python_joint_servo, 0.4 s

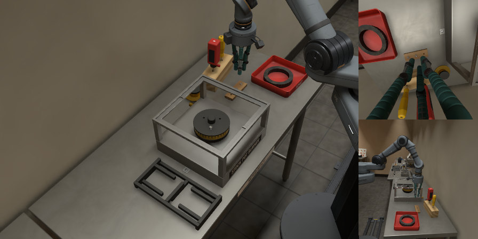R joints 24 35 43 106 -9 37 -59, 396 -380 148, 0 1 -100, 18 98 1, 22. Torso joints 859. Base. Camera 609 791 1087, 3 -69 -72, -100 3 -7
arm.servo_j([0.412, 0.616, 0.744, 1.850, -0.156, 0.639, -1.023])
arm.gripper.move(0.022)
torso.move(0.859)
base.move(0.000, 0.000, 0.000)

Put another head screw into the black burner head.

arm.servo_j([0.441, 0.604, 1.022, 1.715, -0.114, 0.459, -0.986])
